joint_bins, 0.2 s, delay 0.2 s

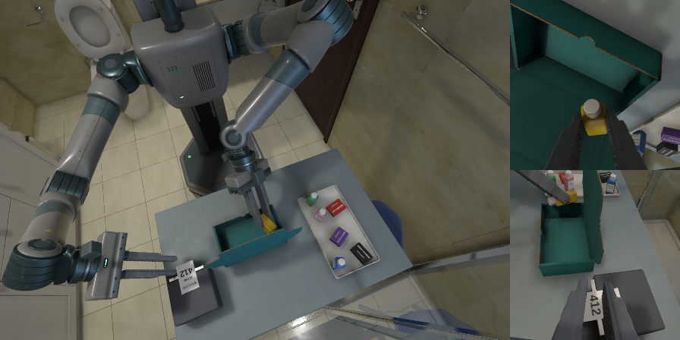R joints 77 34 -38 72 -87 96 -39, 751 -214 171, 18 65 -74, 96 -27 0, 20. L joints 126 15 -127 110 -114 58 -41, 713 50 117, 70 1 -71, -41 82 -39, 29. Torso joints 572. Base. Camera 903 -8 797, -46 12 -88, 35 93 -6

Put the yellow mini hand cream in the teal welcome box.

128 128 128 128 128 128 128 40 122 113 131 113 134 128 106 54 128 128 128 128
